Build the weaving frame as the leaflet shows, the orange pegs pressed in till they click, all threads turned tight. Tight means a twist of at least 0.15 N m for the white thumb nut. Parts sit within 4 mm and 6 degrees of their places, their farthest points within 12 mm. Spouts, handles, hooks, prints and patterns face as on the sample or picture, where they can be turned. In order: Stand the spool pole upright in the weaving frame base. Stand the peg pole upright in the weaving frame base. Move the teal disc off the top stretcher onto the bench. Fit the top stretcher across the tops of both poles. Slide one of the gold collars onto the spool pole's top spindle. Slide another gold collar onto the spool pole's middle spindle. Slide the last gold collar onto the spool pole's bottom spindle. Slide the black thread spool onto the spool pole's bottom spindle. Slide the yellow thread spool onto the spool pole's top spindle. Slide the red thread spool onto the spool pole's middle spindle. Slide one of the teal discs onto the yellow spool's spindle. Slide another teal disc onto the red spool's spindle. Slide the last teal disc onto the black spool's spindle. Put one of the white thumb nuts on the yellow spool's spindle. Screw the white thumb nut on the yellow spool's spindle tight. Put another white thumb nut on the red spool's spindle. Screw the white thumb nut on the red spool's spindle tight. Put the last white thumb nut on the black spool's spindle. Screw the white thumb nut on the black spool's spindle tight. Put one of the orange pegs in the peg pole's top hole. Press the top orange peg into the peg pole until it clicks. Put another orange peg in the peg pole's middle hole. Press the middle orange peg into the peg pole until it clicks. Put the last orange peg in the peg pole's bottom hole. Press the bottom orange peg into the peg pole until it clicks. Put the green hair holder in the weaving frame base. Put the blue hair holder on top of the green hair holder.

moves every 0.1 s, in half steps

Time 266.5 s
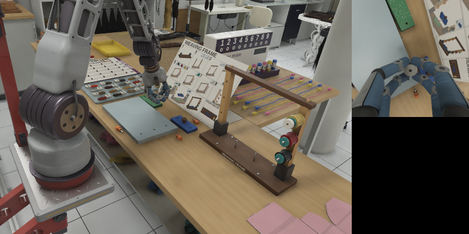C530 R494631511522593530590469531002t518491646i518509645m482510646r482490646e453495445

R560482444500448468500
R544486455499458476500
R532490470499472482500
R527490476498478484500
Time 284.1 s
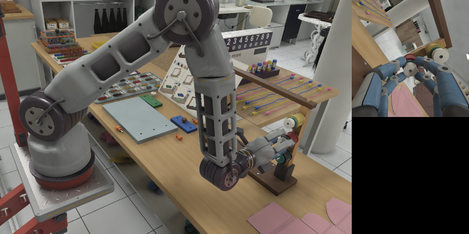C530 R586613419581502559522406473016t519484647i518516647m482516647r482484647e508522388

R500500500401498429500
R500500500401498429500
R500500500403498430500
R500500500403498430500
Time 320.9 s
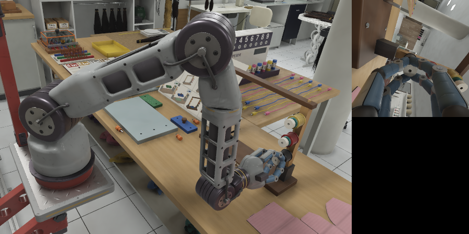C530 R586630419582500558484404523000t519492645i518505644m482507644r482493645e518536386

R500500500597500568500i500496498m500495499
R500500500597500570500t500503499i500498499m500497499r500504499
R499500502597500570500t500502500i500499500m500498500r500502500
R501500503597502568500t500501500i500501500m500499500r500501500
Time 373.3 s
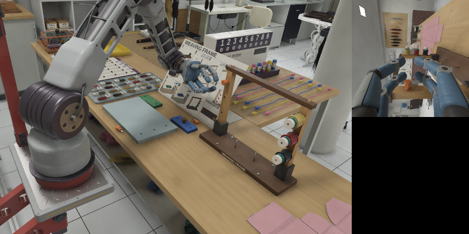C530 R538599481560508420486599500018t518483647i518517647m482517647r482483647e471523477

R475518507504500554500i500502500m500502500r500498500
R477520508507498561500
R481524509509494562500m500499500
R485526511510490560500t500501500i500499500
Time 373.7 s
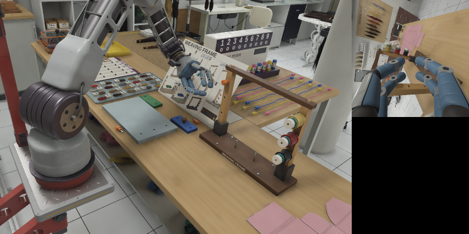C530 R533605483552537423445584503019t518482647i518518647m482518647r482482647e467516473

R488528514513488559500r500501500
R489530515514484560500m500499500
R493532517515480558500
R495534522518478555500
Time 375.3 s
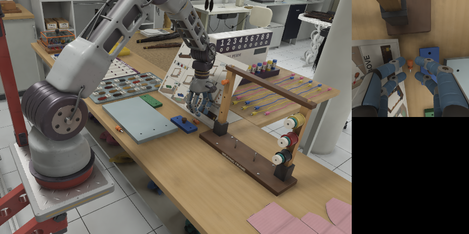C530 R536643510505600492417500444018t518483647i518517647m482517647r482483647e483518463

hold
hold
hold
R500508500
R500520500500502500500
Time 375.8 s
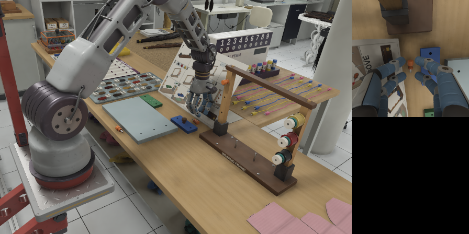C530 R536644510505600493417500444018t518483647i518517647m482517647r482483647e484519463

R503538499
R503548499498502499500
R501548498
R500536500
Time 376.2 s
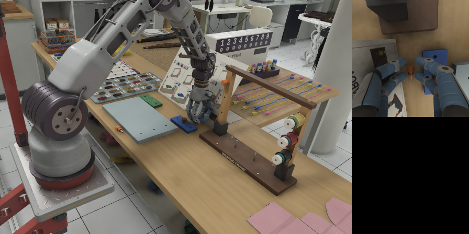C530 R536653509505600492416500445018t518483647i518517647m482517647r482483647e487524466

R500522500
R502512501
hold
hold
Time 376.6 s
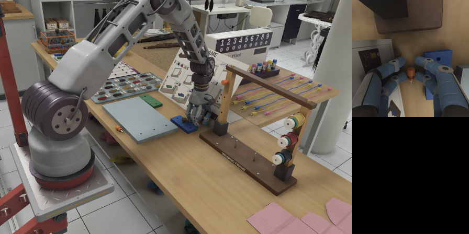C530 R537656509505600492416500445018t518483647i518517647m482517647r482485646e488525467

Rr500498501
hold
Rt500502500i500498500m500498500r500501500
Rt500505500i500495500m500495500r500505500
Rt500505500i500495500m500495500r500506500
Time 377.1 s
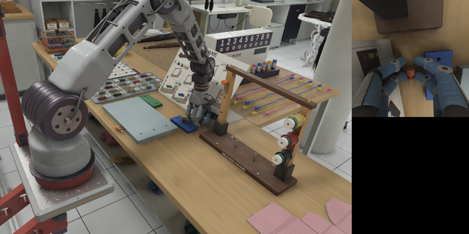C530 R537656509505600492416500445014t518485647i518515647m482515647r482485647e488525467

Rt500505500i500494500m500495500r500505500
Rt500505500i500494500m500499500r500501500
Rt500505500i500494500r500500499
Rt500505500i500494500
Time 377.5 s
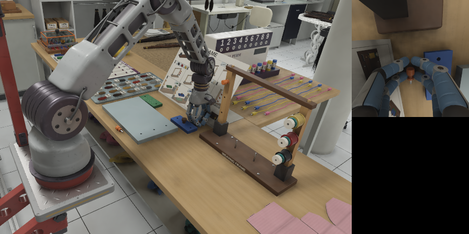C530 R537656509505600492416500445001t519492647i518508647m482514647r482486647e488525467

Rt500501499i500497498m500495498r500506498
Rt500504497i500493496m500489496r500512496
Ri500494496m500490496r500511496
Rt500502499i500497499m500493498r500507498
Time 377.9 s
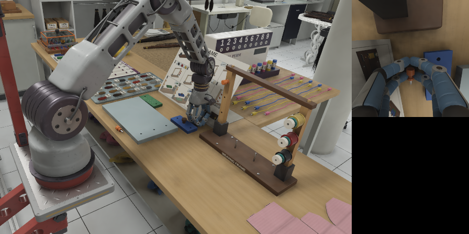C530 R537656509505600492416500445000t519493646i518506646m482513647r482487647e488525467

hold
Ri500497499
hold
R500498500
R500496500
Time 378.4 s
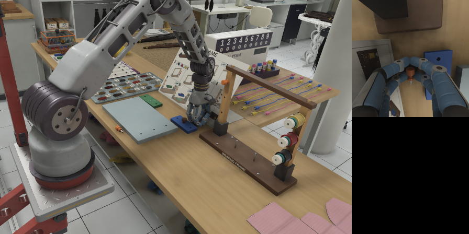C530 R537656509505600492416500445000t519493646i518506646m482513647r482487647e488525467

R500486500
R500472500500502500500
R498448495496508498500
R496430488491516496500
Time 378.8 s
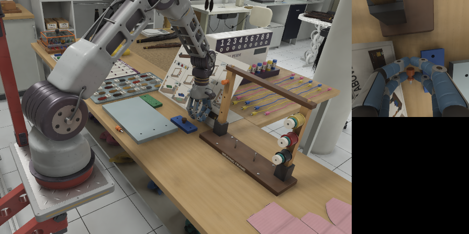C530 R536648508506599490414500449000t519493646i518506646m482513647r482487647e486522465

R496418479483528489500
R495418470477540482500
R495422465473548476500
R497430464471550471500
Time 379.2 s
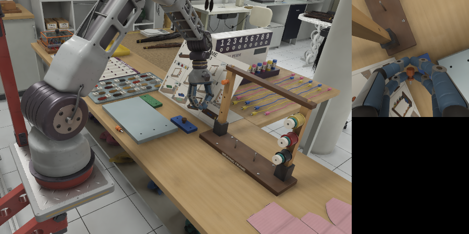C530 R536631501514595471403507477000t519493646i518506646m482513647r482487647e479515462

R498440467471548466500
R498448467470546462500
R500458470473544456500
R501464472473540454500
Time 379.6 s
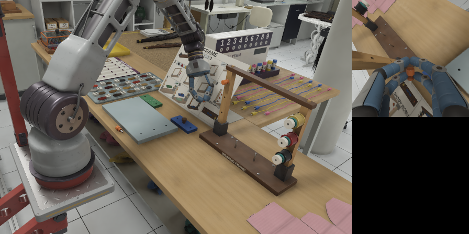C530 R536620494526580447406534505000t519493646i518506646m482513647r482487647e474514465

R502472473474536453500
R502478473476534449500
R502482475477530445500
R503488477475526444500
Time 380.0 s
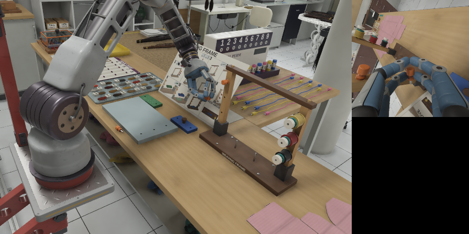C530 R537614487538557427429568516000t519493646i518506646m482513647r482487647e473518471

R505494478476522443500
R505500476479518442500
R505502476479514440500
R506508479477510439500
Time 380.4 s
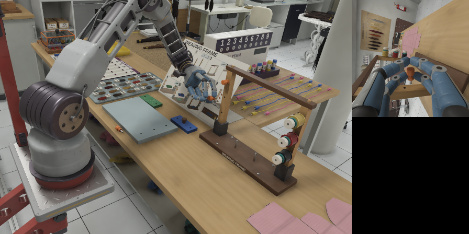C530 R539613482546525415467594510000t519493646i518506646m482513647r482487647e475527479

R506512481479504442500
R505512483482498449500
R505508489488498465500
R503504493495500481500
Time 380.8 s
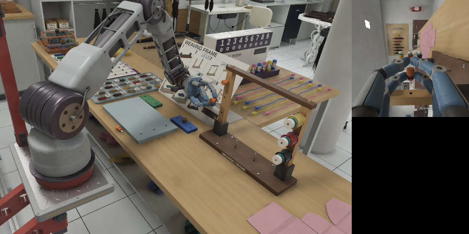C530 R540614479550500414498600499000t519493646i518506646m482513647r482487647e479537485

R502502496499500493500
hold
hold
hold
R506500502500494500500
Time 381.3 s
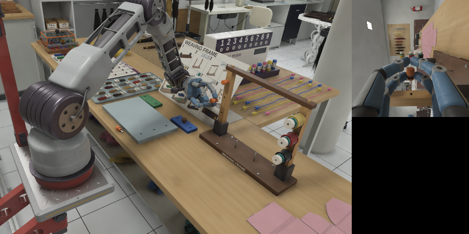C530 R540614479550499414500600499000t519493646i518506646m482513647r482487647e479538485

R510500506500490500500
R515500511499492502500
R519500512499496502500
R519502512500498500500
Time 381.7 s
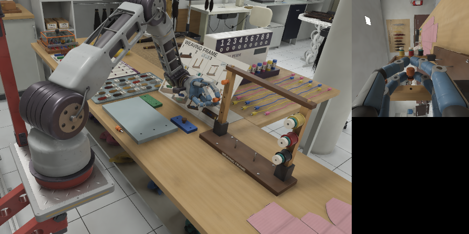C530 R543614481555499416499600499000t519493646i518506646m482513647r482487647e479539485

R515500511
R511500509
R508500506
R507502505
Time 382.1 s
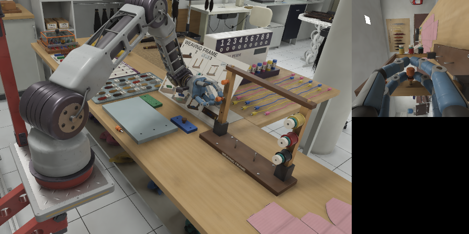C530 R546615483555499417500600499000t519493646i518506646m482513647r482487647e480540486

R503500503
hold
hold
hold
Rt500494501i500507501m500489496r500512495
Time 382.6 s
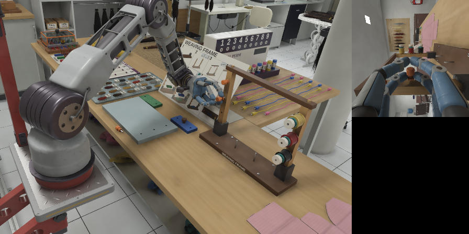C530 R546615483555499417500600499000t519493646i518506646m482513647r482487647e480540486

Rm500483492r500518491
hold
Ri500503500r500517492
hold
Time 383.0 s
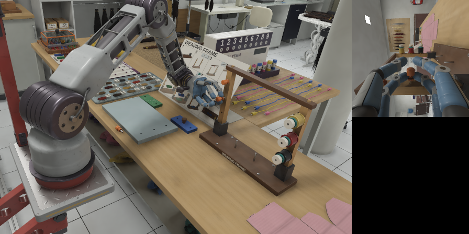C530 R546615483555499417500600499010t519487647i518513647m482513647r482489646e480540486

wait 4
R504500502
R505500504
R507500505
R508500506
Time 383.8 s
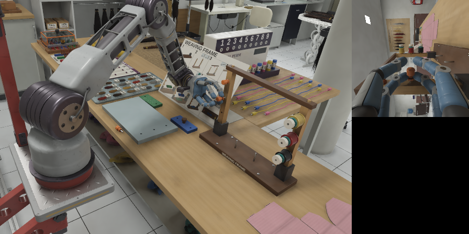C530 R547615483555499417499600499010t519487647i518513647m482513647r482488646e481541486

R512500507
R511500509
R511500509
R513500510
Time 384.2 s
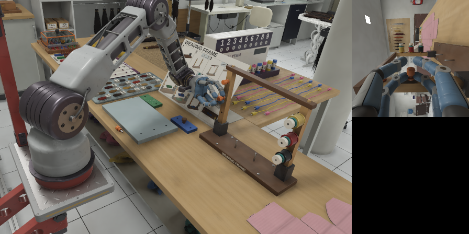C530 R548614485555499416500600499010t519487647i518513647m482513647r482488646e481542486

R514500508
R514502508
R512502507
hold
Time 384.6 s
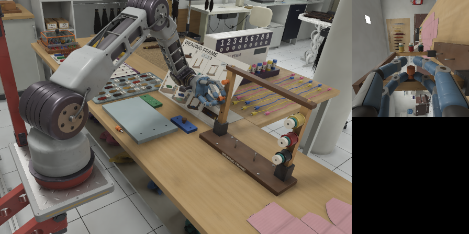C530 R549615485555499416499600498010t518487647i518513647m482514647r482488646e482543486

R507500503
R504500502
R502500501
R503500499
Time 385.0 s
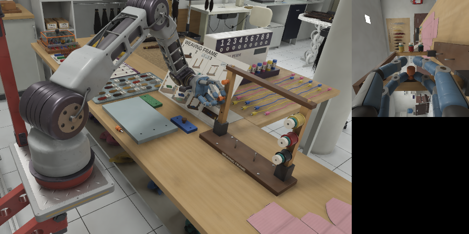C530 R549614485555499417499600499010t519487647i518513647m482514647r482488646e482542486

R503500499
hold
hold
Rm500491497r500509497
Rm500499500r500501500
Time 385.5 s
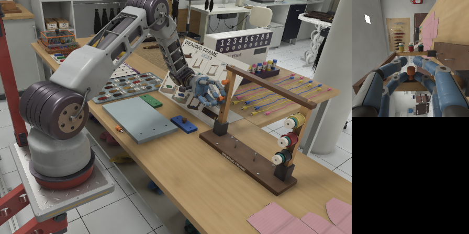C530 R549614485555499417499600499010t519487647i518513647m482514647r482487646e481542486

Rt500499500i500501500m500501500r500499500
hold
Rt500498500i500502500m500501500r500499500
Rt500498500i500502500
Rt500494500i500505500m500505500r500495500
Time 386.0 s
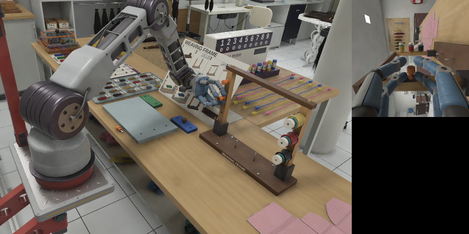C530 R549614485556499417499600499014t518485647i518515647m482516647r482486647e481542486

Rt500492500i500507500m500509499r500491500
Rt500494500m500509499r500490500
Ri500504500m500509500r500491500
R500502500m500506500
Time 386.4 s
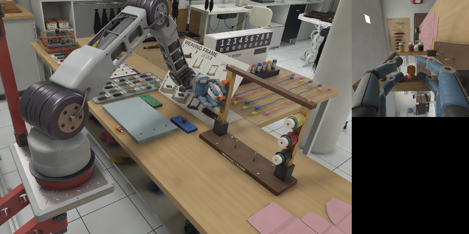C530 R549614485556499417499600499027t518478647i518521647m482523646r482476647e482542486

Rm500505500
Rm500503500r500501500
Rr500503500
Rm500501501r500504500
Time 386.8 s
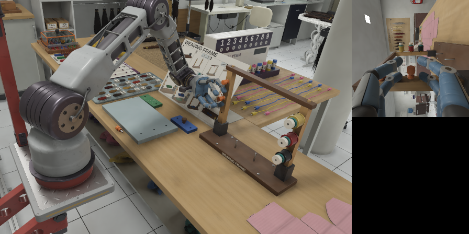C530 R549615485555499417500600499028t518478647i518522647m482526646r482475647e482542486

Rm500500501
Rm500499501
R499500497
R492500493m500498500
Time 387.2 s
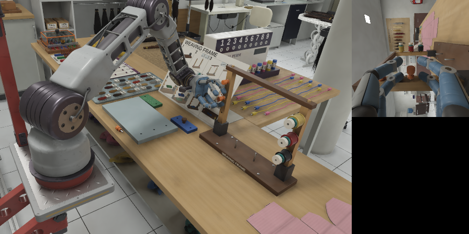C530 R549615485556499417499600499028t518478647i518522647m482525647r482477647e481542486

R484500487
R473500480m500497500
R473500480
R478500485
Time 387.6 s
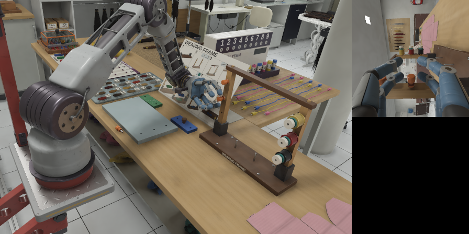C530 R544615481556499417500600499028t518478647i518522647m482523647r482478647e480539485

R489500491
R495500496
hold
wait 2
Rt500504500i500496500m500496500r500503500
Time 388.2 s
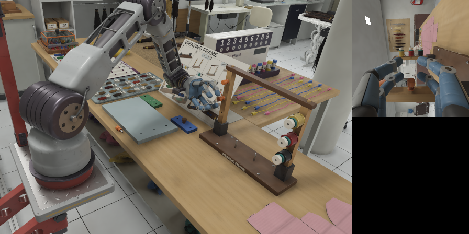C530 R542615480555499417500600499028t518478647i518522647m482522647r482478647e479538485

Rt500506500i500495500m500494500r500505500
Rt500506500i500495500m500494500r500505500
Rt500506500i500495500m500494500r500505500
Rt500506500i500495500m500494500r500505500
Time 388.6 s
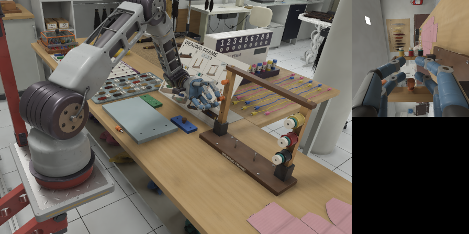C530 R542615480555499417500600499016t518485647i518517647m482516647r482483647e479538485

Rt500506500i500495500m500494500r500505500
Rt500506500i500495500m500494500r500505500
Rt500506500i500494500m500494500r500505500
Rt500506500i500494500m500494500r500505500
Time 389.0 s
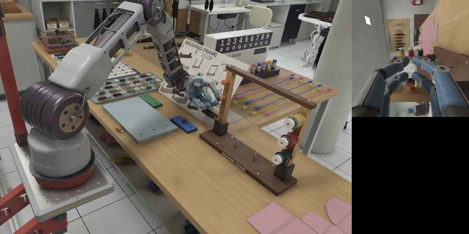C530 R542615480555499417500600499002t519492647i518511647m482509647r482488647e479538485

Ri500494500r500505500
R498500499500496500500i500495500r500505500
R493500495500492500500t500502499i500497499m500497499r500502500
R494498498500492500500t500504498i500495497m500495498r500504498
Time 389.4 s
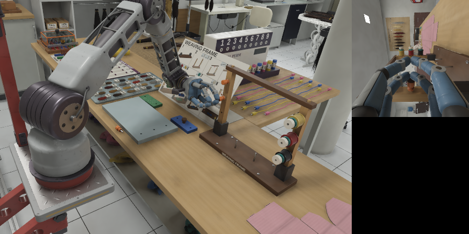C530 R542615479558499418500600499000t519494648i518508648m482506648r482492647e478537485

R501500503500494500500i500495498r500503498
R508500506i500494498m500495498r500504498
R513498505t500504498i500493497m500494497r500505498
R514498508
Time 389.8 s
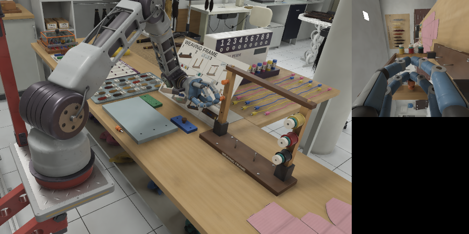C530 R543614480560499420500600499000t519495647i518507647m482505647r482492647e478537485

R515500511
R517500511
R517500511m500494497r500506498
R513500510
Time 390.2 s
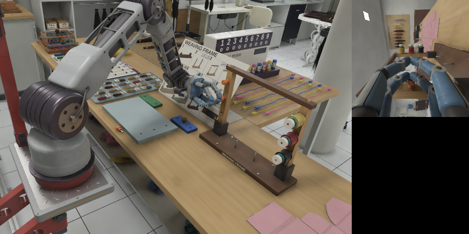C530 R545614481559499419499600498000t519495647i518507647m482505647r482492647e479538485

hold
R510500508i500494498
R505500504t500503498
R500500500i500495498
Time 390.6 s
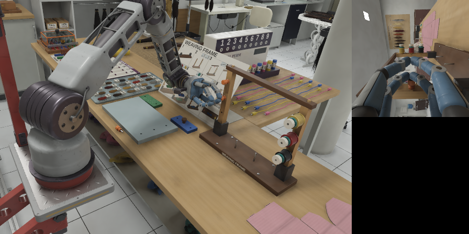C530 R544614481559499420499600499000t519495647i518507647m482505647r482492647e479537485

R493500497
R490500494500498500500i500495497
R490500494
R493500495r500505498
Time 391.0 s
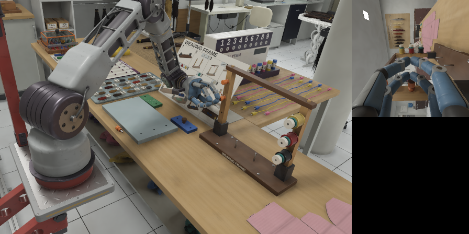C530 R543614480560499420500600499000t519494647i518507647m482505647r482492647e478536485

Rt500503498
Ri500496498
hold
Rm500495498
R496500498t500500499i500499499m500498498r500502498
R492500499t500488501i500510501m500511500r500491500
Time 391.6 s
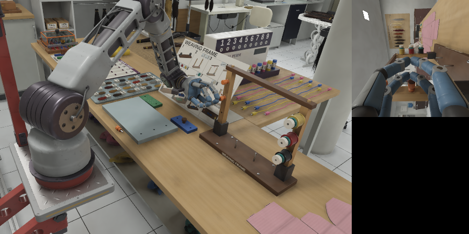C530 R542614479560499420500600499000t519494646i518507646m482505647r482492647e477536485

R479502498502500501500t500475501i500523501m500524500r500478500
R463504496502500505500t500474501i500526501m500527501r500476501
R446508495509502515500r500482500
R432516498518504529500t500494499i500509499
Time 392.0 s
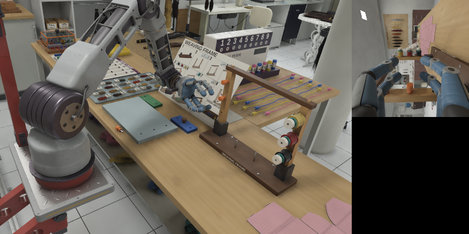C530 R535615478560505420495600502047t518468647i518531647m482530647r482470647e473532484

R421520502527504539500
R419524503533504546500r500499500
R418528505539506548500i500499500
R418530505541506547500i500499500m500500499
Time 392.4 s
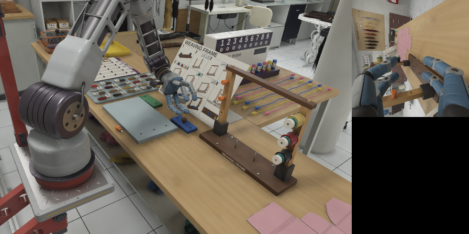C530 R517622479550540423464590524051t518467646i518534647m482533647r482467647e463519477

R416530504542506545500t500501500r500501500
R414530504542506545500m500499500
R412532505545506544500
R407534505545506542500
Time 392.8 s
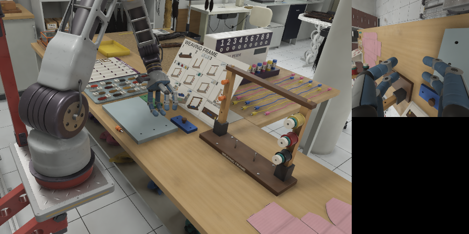C530 R497629480528575440440563550050t518467646i518533647m482533647r482468647e456507466

R403536504546508541500
R401538505545508538500
R398538506543508533500
R396540505541508527500
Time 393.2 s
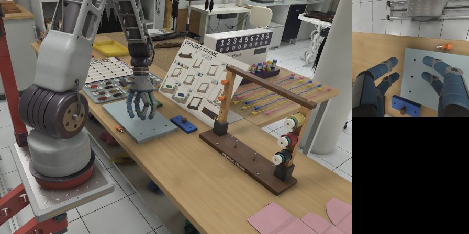C530 R475638482503594467432526568049t518468646i518533647m482532647r482468647e452499455

R401538505537506521500
R410536504531502515500
R432528502522500509500
R459516500513500505500
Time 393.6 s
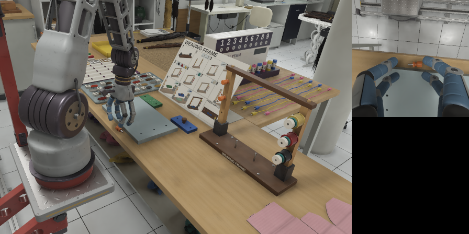C530 R456645484493599489431503573049t518468646i518533647m482532647r482468647e447497453

R480508501
R494504500504500502500
hold
hold
